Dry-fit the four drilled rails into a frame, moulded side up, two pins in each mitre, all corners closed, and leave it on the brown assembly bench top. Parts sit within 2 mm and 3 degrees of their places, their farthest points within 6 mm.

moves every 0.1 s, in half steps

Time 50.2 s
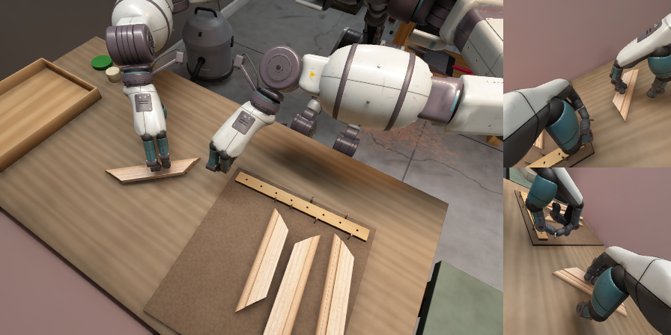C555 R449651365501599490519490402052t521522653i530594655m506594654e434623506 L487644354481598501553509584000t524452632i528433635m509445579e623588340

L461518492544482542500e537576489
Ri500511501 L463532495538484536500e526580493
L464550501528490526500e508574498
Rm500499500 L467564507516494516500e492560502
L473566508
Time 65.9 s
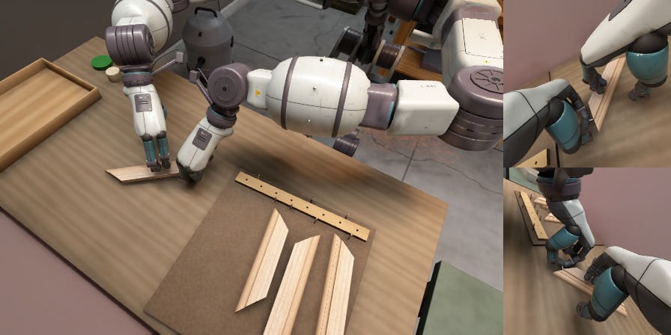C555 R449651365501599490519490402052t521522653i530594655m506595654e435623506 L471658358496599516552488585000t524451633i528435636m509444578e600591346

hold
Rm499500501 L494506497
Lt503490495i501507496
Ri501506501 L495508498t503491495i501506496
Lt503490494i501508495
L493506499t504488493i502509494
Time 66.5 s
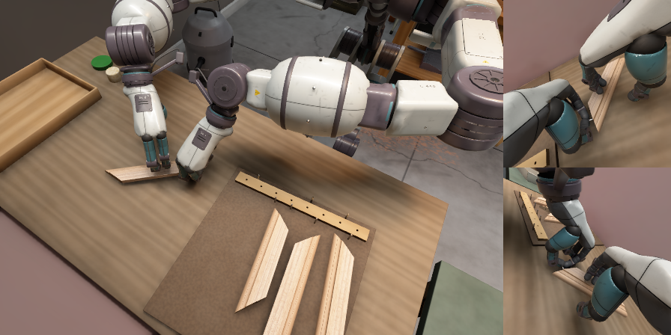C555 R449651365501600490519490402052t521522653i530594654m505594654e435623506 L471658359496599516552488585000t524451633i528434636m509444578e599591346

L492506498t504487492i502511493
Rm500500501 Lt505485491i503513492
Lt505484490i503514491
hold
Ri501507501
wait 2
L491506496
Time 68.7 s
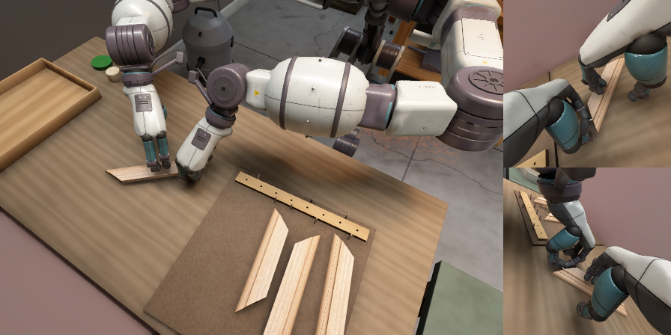C555 R449651365501600490519490402052t521522653i530594655m506594655e435623506 L470658359496599516552488585000t524451633i528434636m509444578e599591346

L493506499
L491506500
hold
L489506501
hold
L488506502
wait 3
Ri500508501
hold
hold
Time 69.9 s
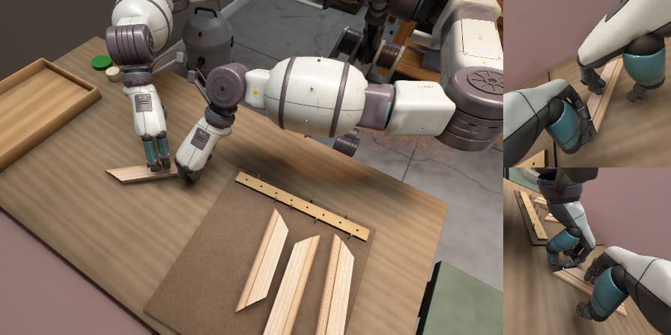C555 R449651365501600490519490402052t521522653i530594655m506594655e435623506 L470658359496599516551488585000t524451633i528434636m509444578e599592347

L496504497t503491495i501507496
L501504493t499500500i500501500
L501506493t500501500i500499500
Rm500500501 Lt500501500
Lt500502500i500499500
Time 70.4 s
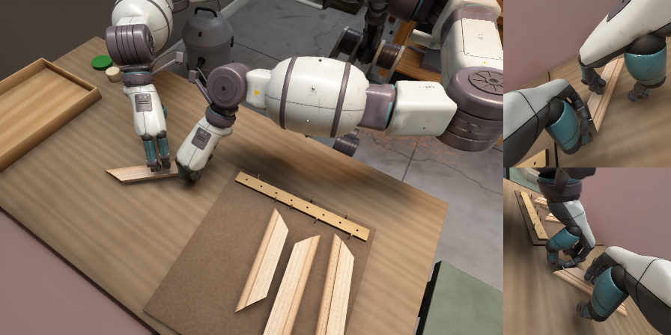C555 R449651365501599490519490402053t521522653i530595655m506595655e435623506 L470658359496599516552488585000t524452633i528433636m509444578e599592346

L499506494t500502500i500498500
L501506490t500505500i499494500m500500501
Rm500499500 L507508487t501507500i499490499m500501506
L512508484t501505500i499493499m500502509e513494495
L514508483i499497500m500502509
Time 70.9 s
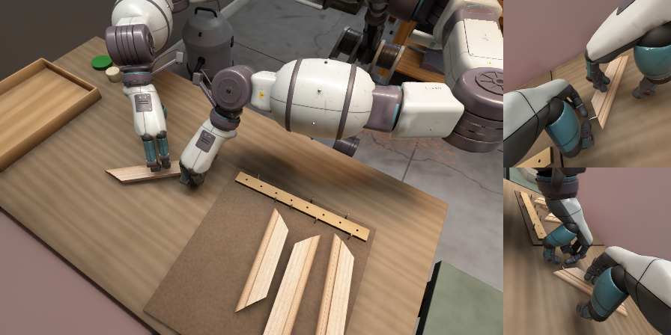C555 R449651365501599490519490402052t521522653i530594654m506595654e435623506 L473658357496599516552489585004t524459633i527424635m509445586e602591346

L514506488m500500507
Ri501507501m501499501 L513508495m500500505
L511508503
L508508511m500500502
L508506514
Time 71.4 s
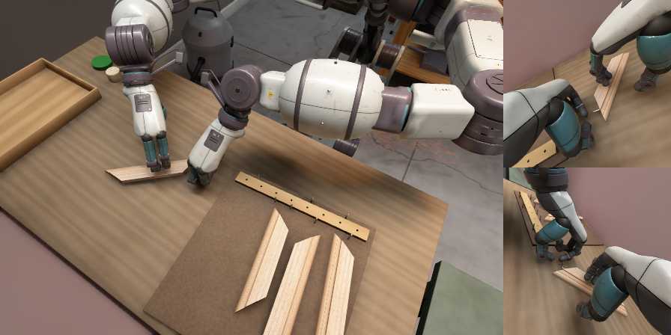C555 R449651365501599490519490402053t521522653i530594654m506595654e435623506 L477658358496599516552489585004t524459633i526424636m509446592e606591344

L505506509
L498506505
Rm500498501 L494508501
L490506499
L490506499
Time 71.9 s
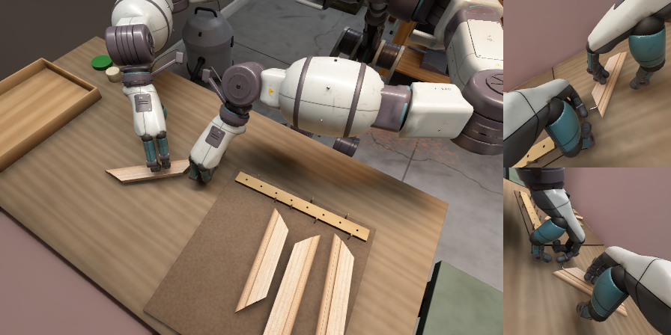C555 R449651365501599490519490402052t521522653i530594654m506595654e435623506 L478658360496599516552489585004t524459633i526424636m509446592e605591344

L490506499
Ri500507501 L491508500
Ri500507502
L492506498
hold
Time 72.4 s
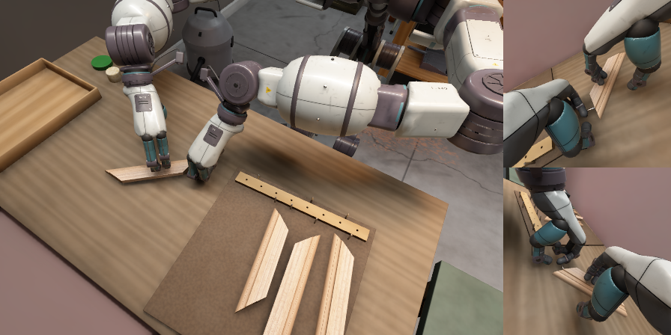C555 R449651365501599490519490402052t521522653i530594655m506594655e435623506 L476658361496599516552488585004t524459633i526424636m509446592e604591345

L494508497
Ri500507501
Li500501499
L495506496
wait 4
L494508497e496492502
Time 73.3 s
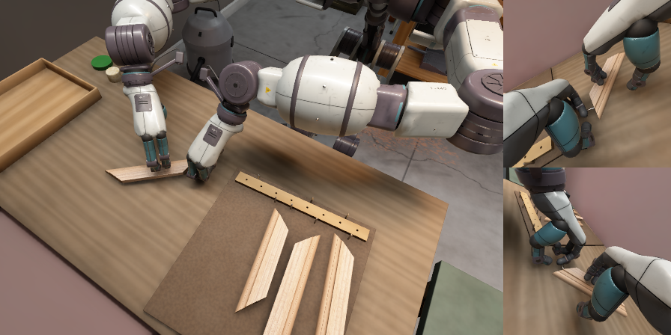C555 R449651365501599490519490402052t521522653i530594655m506594655e435623506 L476659362496599516552488585004t524459633i527425635m509446592e604591345

L490508499
R499552498 L488508500
L487508501
L485510501i500499501
L485510501
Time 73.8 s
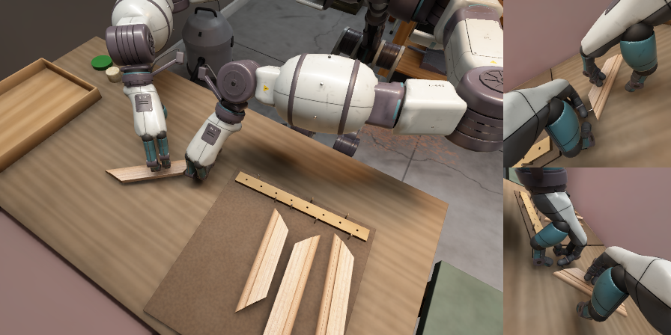C555 R449651365501600490519490402052t521522653i529594655m506594655e435623506 L475658362495599516551489585003t524459633i527426634m509446592e603590345

Ri500508500 L487512501
L490512499
Li500498502
Li499498502
hold
Li499497502
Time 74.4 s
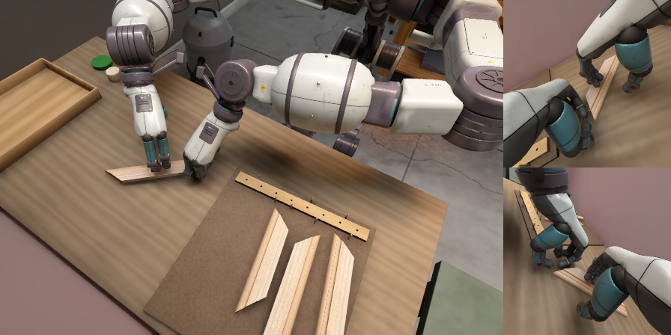C555 R449651365501600490519490402052t521522653i530594654m506594654e435623506 L474658363496599516552489585003t524459633i527426635m509445592e601591346

Ri501508502
hold
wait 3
L493512495i500496501
Li499496501
Ri501507502 L491512496
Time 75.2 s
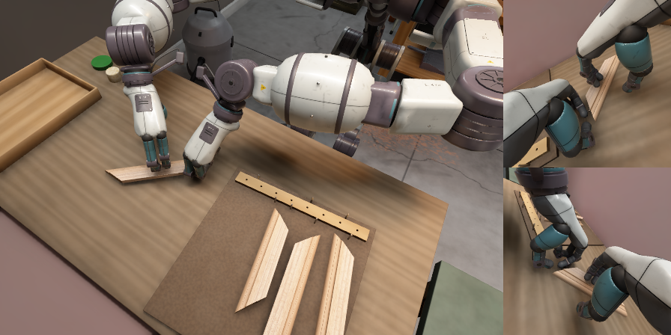C555 R449651365501600490519490402052t521522653i530594654m506594654e435623506 L474659363496599516552489585004t524459633i527425635m509445592e601591346

L491512496
L491512496
L491512496
hold
Ri501508501 L491512496i499495502
hold
Li499495503
Ri501508500
Li499495503
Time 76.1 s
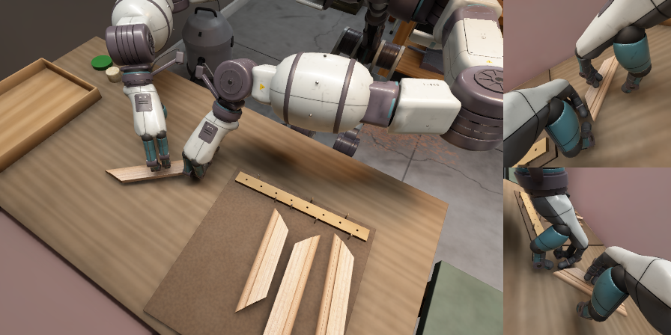C555 R449651365501599490519490402052t521522653i530594655m506594655e435623506 L473659363495599516552489585004t524459633i527425635m509445592e601591346

hold
hold
Li499494503
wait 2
Ri501507502 L502508487
L512502480
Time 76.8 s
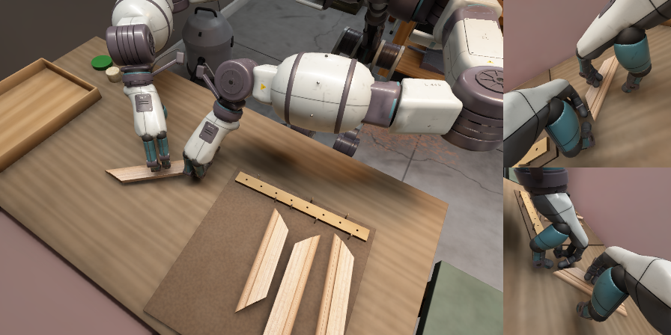C555 R449651365501599490519490402053t521522653i530595654m506595654e435623506 L474658363496599516552489585004t524459633i527424636m509445592e601591346

L515498478
L512496480i499496502
L505502488i500502499
Li501504498
Li501505498
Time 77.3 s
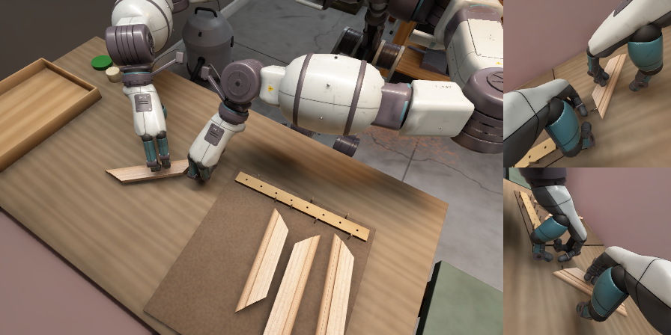C555 R449651365501599490519490402052t521522653i530594655m506594655e435623506 L477657361496599516552489585005t524459633i526423636m509445592e605590344

hold
Li500501499
L497506495
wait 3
L493514495
L491520496
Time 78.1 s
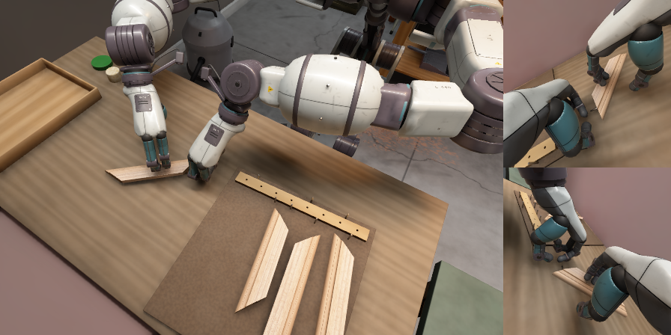C555 R449651365501599490519490402052t521522653i530594655m506594655e435623506 L477658361496599516552488585004t524459633i526424635m509445592e605591344

L490520499
Rm499499500 L492516498e495494503
L492512498e496494502
L492506498
Ri501508501 L493508499
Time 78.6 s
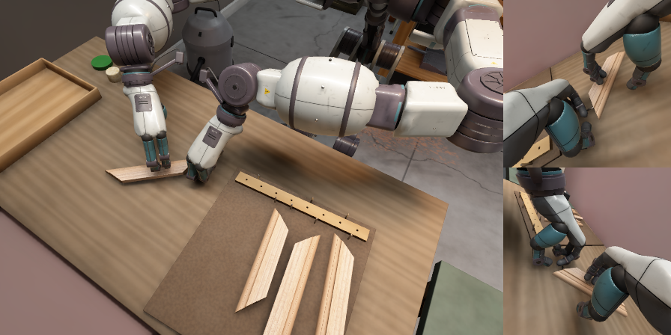C555 R449651365502599490519490402052t521522653i530594655m505594654e435623506 L476660361496599516552488585004t524459633i526424635m509445592e603591345

L492504498
L492506498
Ri501508501
Rm500499501 L492508498
L491508496
L490508499
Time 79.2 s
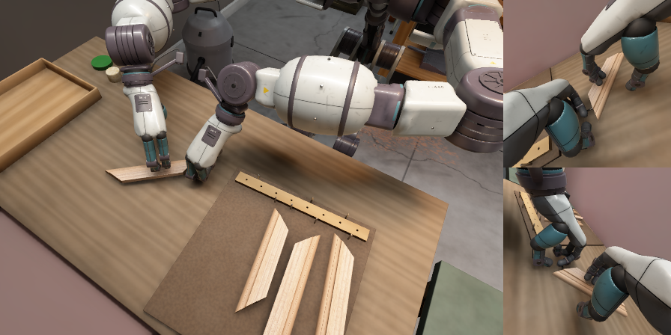C555 R449651365501600490519490402052t521522653i530594654m505594654e435623506 L475659362496599516551489585004t524459633i527425635m509445592e603591345

Li500500501
hold
Rm501500501
hold
Li500499501
hold
Li500498501
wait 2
L493510499
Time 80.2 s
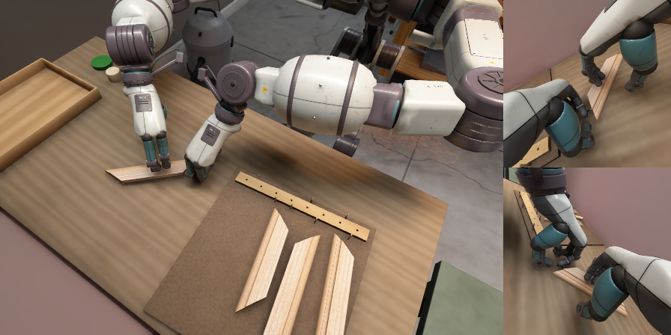C555 R449651365501600490519490402052t521522653i530594654m506594654e435623506 L475659362495599516552489585003t524459633i527425635m509445592e602591345

hold
L491512500
Ri500507501 L490512499i499498501
L489512497
L489514497
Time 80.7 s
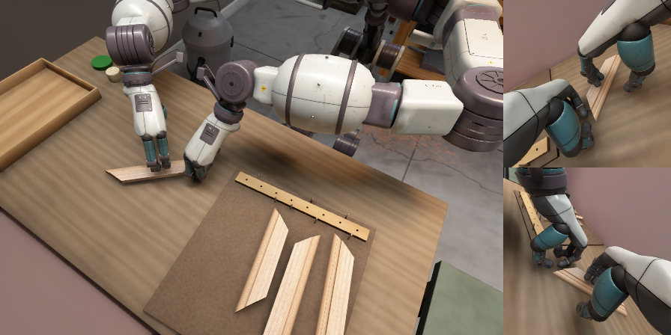C555 R449651365501600490519490402052t521522653i530595654m506594654e435623506 L474659362495599516552489585003t524459633i527425635m509445592e602591346

L490514499i499497502
hold
L493514499
L493514499
Ri500507502 Li499497503
Li499497503
hold
Ri501507501
Li499497502
hold
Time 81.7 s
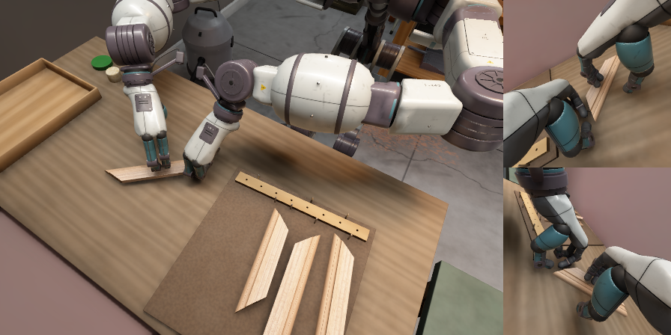C555 R449651365501600490519490402052t521522653i529594655m506594655e435623506 L474659363495599515551489585004t524459633i526425636m509445592e601591346

Li499496502
Rm500500501
hold
Rm499500501
Ri501506501 Li499496501
L496510497
Ri502506501 L502504495
L508504489
L513506482i500499501
L512510480
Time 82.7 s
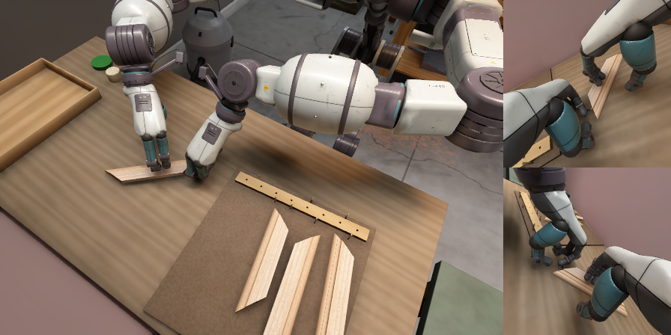C555 R449651365501599490519490402052t521522653i530594655m506594654e435623506 L476658362496599516552489585005t524459633i526421637m509445592e604591345

L507514483i501503499
L499516489
L496516493
L495512496
hold
hold
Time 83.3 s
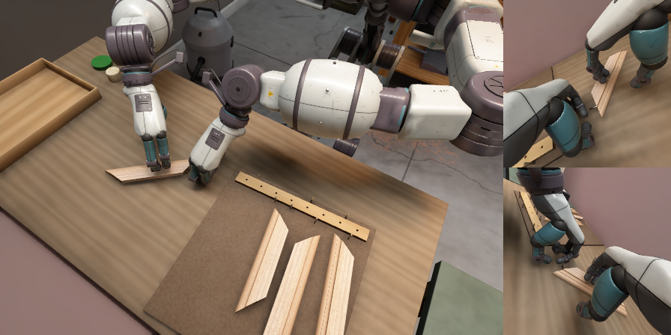C555 R449651365501599490519490402052t521522653i530594655m506594654e435623506 L477660360496599516552489585004t524459633i527425635m509445592e605592344

hold
Rm500501501 Li499501500
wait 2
L493508495
L488506495
L486506496
L487506498e487494505
L489508497i500499500e493490504
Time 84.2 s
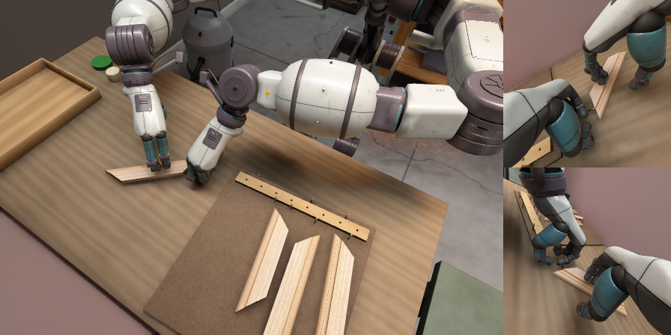C555 R449651365501599490519490402052t521522653i530594655m506594654e435623506 L476660360496599516552488585003t524459633i527426635m509445592e604592345

L489508497e495494503
Rm499501501 Le494504501
hold
Rm499502501
Ri501505501
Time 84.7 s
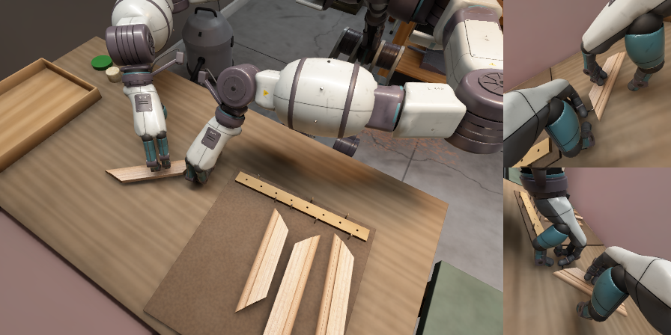C555 R449651365501599490519490402052t521522653i530594655m506594654e434623506 L475660361496599516552489585003t524459633i527425635m509445592e603591345

hold
Li500498501
Rm500502501
hold
Li499498502
hold
L495506496i499497502
L497502495
L496498493499500498500
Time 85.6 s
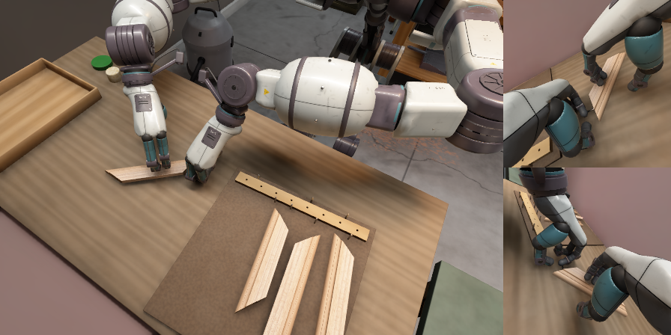C555 R449651365502599490519490402052t521522653i530595655m506594654e434623506 L475659361496599516552489585005t524459633i526423637m509445592e603591345

L490496490494506497500i500499500
L483498489489512497500i500501499
L475502488485516497500
Ri501504501 L474504489485516497500
Rm500502502 L475510491485514497500i500501499
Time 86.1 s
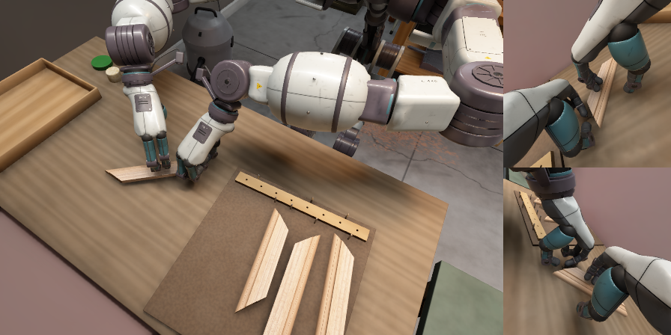C555 R449651365502599490519490402052t521522653i530595654m506594654e434623506 L471658359500600504561497579005t524459633i526423636m509445592e600589347

L482514492487510498500
L487516493495506498500
L492516493e496498502
hold
L497508495500500500500
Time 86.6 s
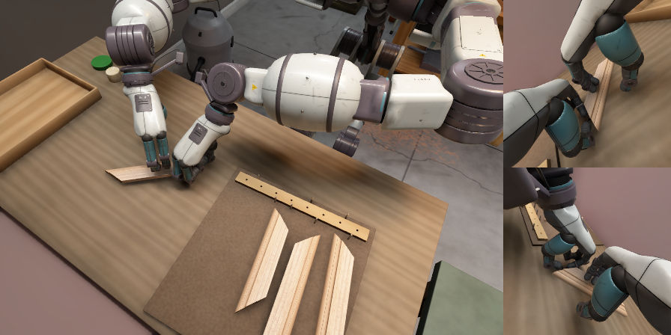C555 R449651365501599490519490402052t521522653i530594654m506594654e435623506 L470660358500600500564500577004t524459633i526424635m509445592e597588348

hold
Rm500503502
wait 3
L497510495
L497512495
hold
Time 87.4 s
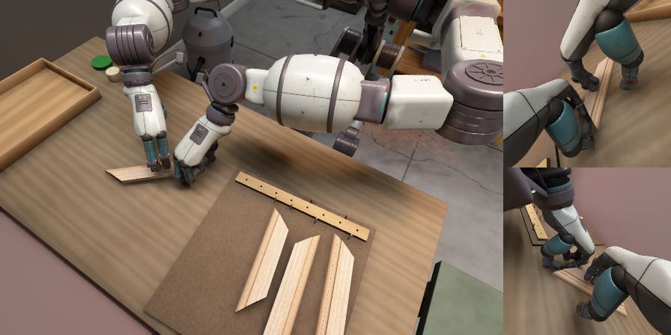C555 R449651365501599490519490402052t521522653i530594654m505594654e435623506 L470660358500600500564500577004t524459633i526424635m509445592e598588347

hold
Ri500504501m499504502
hold
hold
L495510496
Rm500504502 L495512496i500501501
hold
hold
Ri501503501 Li500500501
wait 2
Lt500497500i500503501
L495510496t500495500i501505500
hold
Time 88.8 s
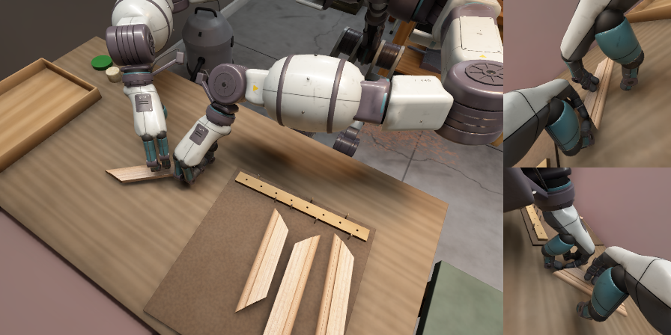C555 R449651365501599490519490402052t521522653i530594654m506594654e435623506 L470660358500600500564500577000t524457633i527427635m509445592e598589347

Lt500496500i501505500
Lt500497500i500504501
Rm500505502 Lt500497500i500504501
Lt500496500i500503501
Lt500500499i499500500
Lt500499499i500502499m500500499
Lt500498498m500501496
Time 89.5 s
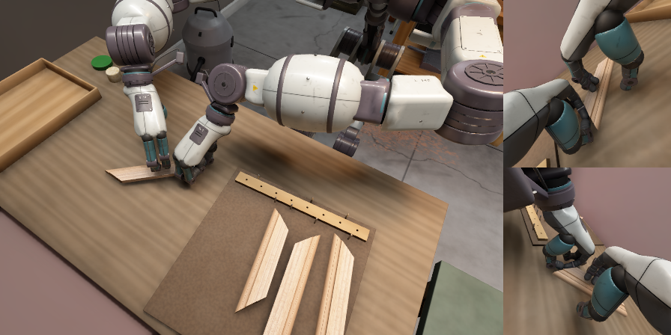C555 R449651365501599490519490402052t521522653i530595654m506594654e435623506 L470660358500600500564500577000t524452633i528433635m509445592e597589347

Li500503499
Ri501502501 Lt500497499m500500496
Ri501502502 Lm500500496
Lm500500496
Lm500500496
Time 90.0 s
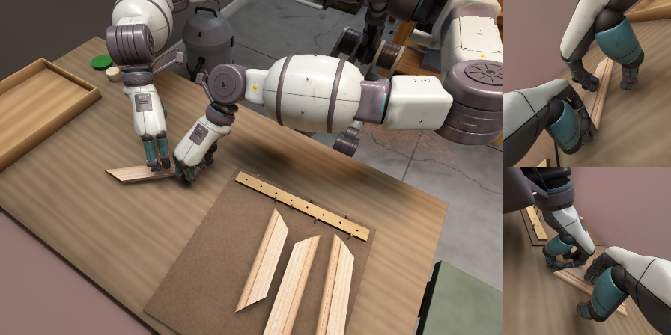C555 R449651365501599490518490402052t521522653i530594655m506594655e435623506 L470660358500600500564500577000t524451633i528433635m509446586e597589347

Rm500504502 L497506495503500501500i501503499
L497504495504498503500t501498499m500500501
L497504495506496503500m500500503
Ri501503500 L498504496507494505500i500504498
Rm500504501 L498504496508492507500t500497499
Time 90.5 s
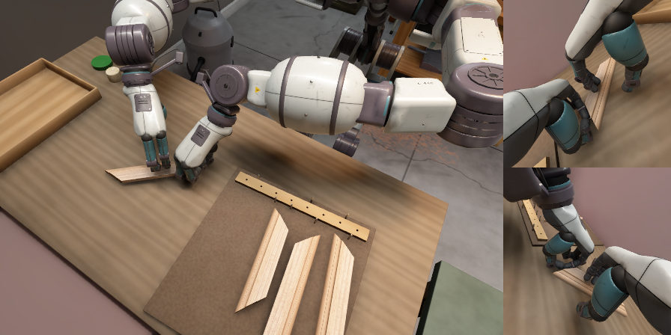C555 R449651365502599490518490402052t521522653i530594655m506595655e435623506 L470660358497600503562499579000t524451633i528433635m509446586e599590347

L498504496508492507500
L498504496510492506500t501496498i501505497
L498504496510492506500i501506497
Ri500503501 L498506496508492507500t501496498i501507496m500500499
L498504496508494507500t501495498
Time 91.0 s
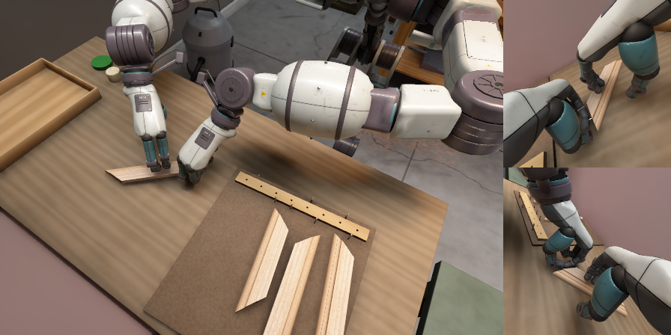C555 R449651365501599490518490402052t521522653i530594654m506595654e435623506 L470659358490599511556497583000t524450633i528434635m509446586e602593345

Rm499503502 L498504496507494505500i501507496
L498504496507494505500t501494497i501508496m500500499
hold
Rm500503502 L497506495503498501500
hold
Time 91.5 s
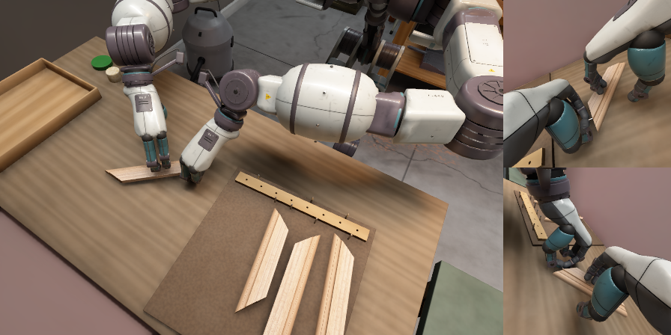C555 R449651365501599490519490402052t521522653i530594654m506595654e435623506 L470659359486598515553495585000t524450633i528434635m509446585e604595344

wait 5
L495506496
L494506497
L492506498
L493506499
Rm500503502 L491506500
hold
L490506499e496492502
hold
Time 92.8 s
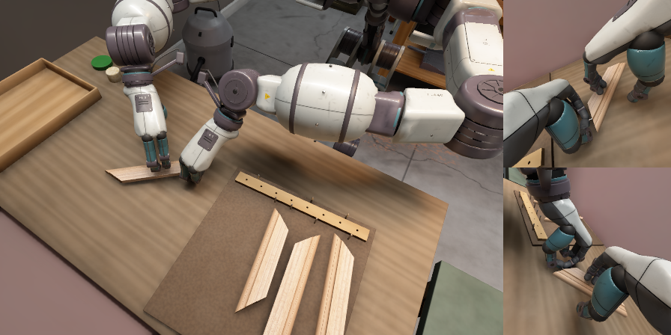C555 R449651365501600490519490402052t521522653i530594654m506594654e435623506 L470659359486598515552495585000t524451633i528435636m509446585e604594345

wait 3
L496506497t501497499i501504498
L497506495t500499500i500501500
L499506494t500501500i500499500
Ri501504502
L497508495t500502500i500498500
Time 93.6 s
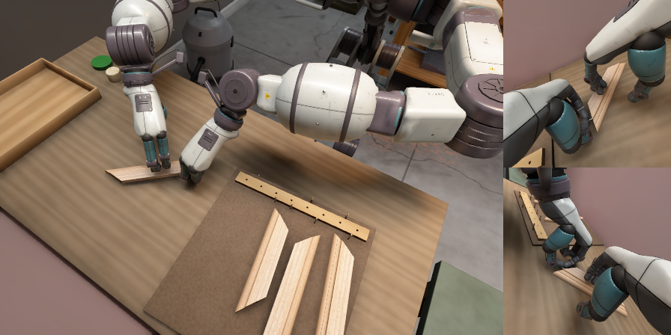C555 R449651365501599490519490402053t521522653i530594654m506595654e435623506 L470659359486598515552495585000t523451633i528434636m509446585e604594344

Lt500502500
L501508490t500505500i499494499
Rm500502501 L508508486t501507500i499491499m500500504
Ri501504500 L515508485t501505500i499493500m500500506
L517508486m500500506
